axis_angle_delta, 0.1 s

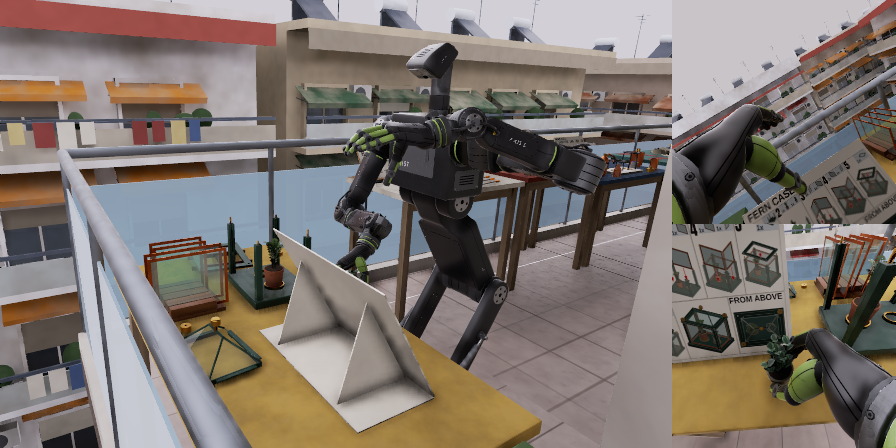R 434 160 59, 22 60 -77, 94 -35 0, 37, tips 15 20 125, 24 72 126, 6 71 125, -9 40 58, -21 40 53. L 535 332 441, 54 -31 -78, -78 16 -60, 96, tips 15 12 123, 21 -106 124, 4 -106 125, -13 -107 122, -28 -104 102. Base. Camera 1129 1118 609, -53 -80 -29, -84 54 3

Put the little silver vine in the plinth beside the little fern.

right position: 0.1 -0.7 4.6; rotation: -0.03 0.01 1.00 2.1; gripper: 2.2; thumb: 0.1 1.9 -0.4; index: -0.1 -1.1 -0.2; middle: 0.0 -0.9 -0.2; ring: -0.1 0.1 -0.1; little: 0.0 0.0 -0.1
left position: 0.0 0.0 0.0
base: 0.0 0.0 0.0
